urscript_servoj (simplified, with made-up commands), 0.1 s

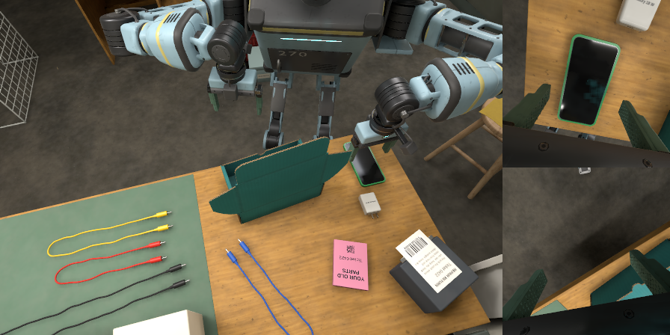R joints 140 46 -85 125 -69 97 -100, 394 -177 138, 0 0 -100, 0 100 0, 110. L joints 138 46 -99 118 101 -87 94, 446 190 62, 0 0 -100, 39 -92 0, 91. Torso joints 333. Base. Camera 922 -9 763, -48 -14 -87, -17 98 -7
right: servoj([2.4455, 0.8067, -1.4820, 2.1731, -1.2087, 1.7015, -1.7395])
right: rq_move(0)
left: servoj([2.4169, 0.8042, -1.7346, 2.0665, 1.7696, -1.5164, 1.6421])
left: rq_move(44)
set_torso([0.333])
set_base([0.000, 0.000, 0.0000])

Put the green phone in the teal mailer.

right: servoj([2.4485, 0.8063, -1.4800, 2.1722, -1.2058, 1.7036, -1.7392])
left: servoj([2.3900, 0.8061, -1.7876, 2.0864, 1.7129, -1.4592, 1.6425])
set_torso([0.331])
